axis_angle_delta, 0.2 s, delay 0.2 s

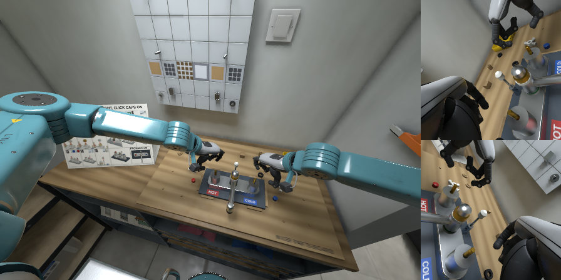R 480 -99 127, 0 -1 -100, 77 64 0, 34, tips 15 13 110, 15 81 111, 6 43 74. L 481 104 128, 0 0 -100, -78 63 0, 33, tips 15 -13 110, 16 -80 111, 6 -43 74. Base. Camera 146 20 578, 72 18 -67, 24 -97 0

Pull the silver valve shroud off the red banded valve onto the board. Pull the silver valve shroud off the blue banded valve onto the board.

right position: -1.0 2.7 0.4; rotation: 0.06 0.00 1.00 5.9; gripper: 3.6; thumb: 0.0 -0.2 0.2; index: 0.0 0.1 0.2; middle: 0.0 0.0 -0.1
left position: -1.1 -2.3 0.3; rotation: 0.00 0.00 -1.00 5.5; gripper: 3.6; thumb: 0.0 0.2 0.2; index: 0.0 -0.1 0.2; middle: 0.0 0.0 0.0
